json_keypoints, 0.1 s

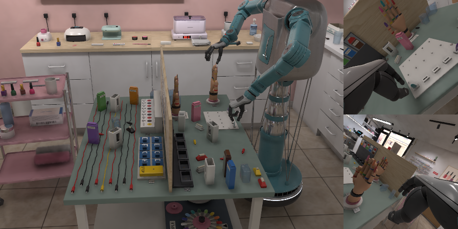R 385 -196 207, 28 36 -89, 84 36 41, 58, tips 15 10 124, 21 83 125, 4 83 125. L 342 330 61, -1 1 -100, -100 -1 1, 5, tips 15 -33 124, 15 -61 126, 6 -43 74. Base. Camera 765 1960 921, -5 -89 -45, -100 5 0
{"right": {"points": [351.5, -239.0, 313.5, 352.1, -209.9, 190.7, 417.9, -181.8, 222.7], "thumb": [14.8, 10.0, 124.2], "index": [21.2, 83.3, 125.5], "middle": [3.6, 83.5, 125.2]}, "left": {"points": [343.3, 329.3, 181.2, 329.3, 330.3, 61.4, 354.0, 330.6, 61.1], "thumb": [15.2, -32.6, 124.3], "index": [15.4, -60.9, 125.7], "middle": [6.3, -43.5, 74.0]}, "base": [0.0, 0.0, 0.000]}

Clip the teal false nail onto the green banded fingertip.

{"right": {"points": [351.5, -239.0, 313.5, 352.1, -209.8, 190.7, 417.9, -181.7, 222.7], "thumb": [14.8, 10.1, 124.2], "index": [21.2, 83.1, 125.5], "middle": [3.6, 82.8, 125.2]}, "left": {"points": [344.2, 317.1, 172.2, 330.9, 317.4, 52.3, 355.6, 317.4, 52.1], "thumb": [14.9, -32.9, 123.9], "index": [15.2, -60.8, 125.7], "middle": [6.2, -43.5, 73.9]}}
